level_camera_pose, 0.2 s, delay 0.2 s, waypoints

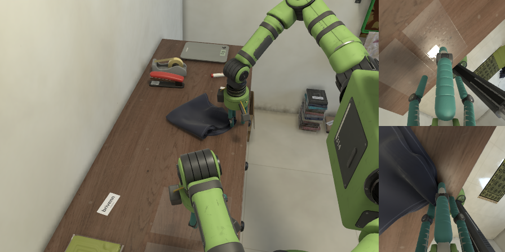R 176 750 913, 12 98 15, 69 -19 69, 34. L 34 637 455, 6 94 34, 37 -33 87, 75. Camera 769, 1 65 76, 100 -1 0
R544687478512598515569481569034 L509659364506594534537467587075

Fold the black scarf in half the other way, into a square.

R543688478515598511568482571033 L508659364506594534537467587075
